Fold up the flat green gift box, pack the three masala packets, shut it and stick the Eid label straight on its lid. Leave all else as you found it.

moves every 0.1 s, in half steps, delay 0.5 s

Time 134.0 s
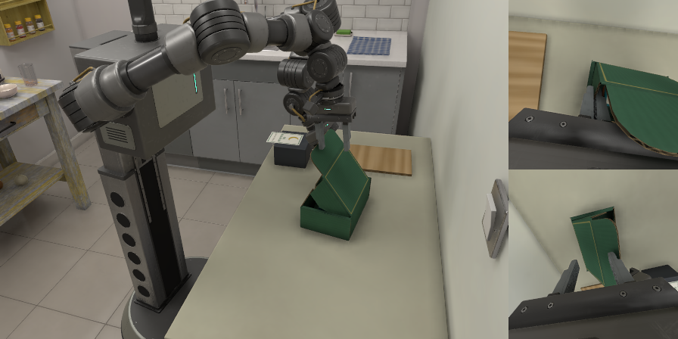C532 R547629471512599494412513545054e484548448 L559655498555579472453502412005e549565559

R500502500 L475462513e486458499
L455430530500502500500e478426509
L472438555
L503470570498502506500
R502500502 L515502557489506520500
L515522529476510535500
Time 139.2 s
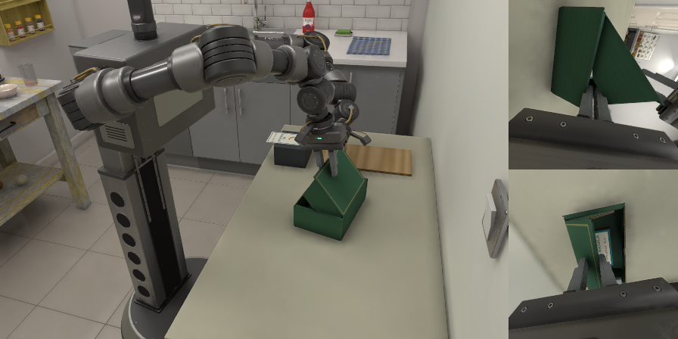C532 R545648471518598491413521544021e487558442 L549664498466546418478411459005e550605610

hold
L502502500
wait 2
L502498506
L503492516
L514478539
R496506500498500498500 L523466561
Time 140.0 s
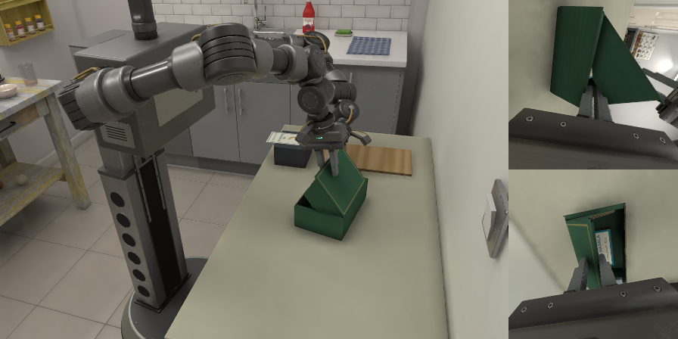C532 R545648471518598491413521544021e487557443 L549664498466546418479411460006e550605610

R488516503494506490500 L529460571
R478526509489510481500 L525464565
R473534511485508473500 L516476539
R475538511483504471500 L505492514
R480538509483500473500
R482536507485500477496
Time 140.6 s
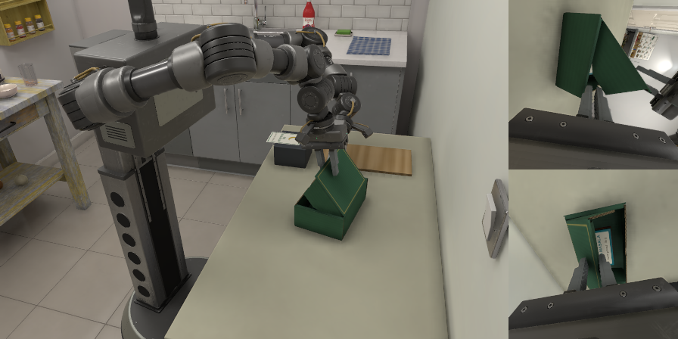C532 R545648472520597490413523544021e487558442 L553659507466546418479411459006e547600620

R488526505493500488509
hold
hold
R496504500
hold
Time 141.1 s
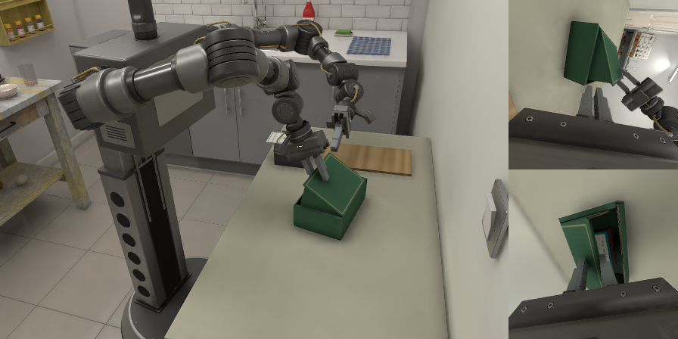C532 R540656475543587475425550543023e490561448 L555655514466546418479411459006e545598624

hold
hold
hold
R498504500500500502507
hold
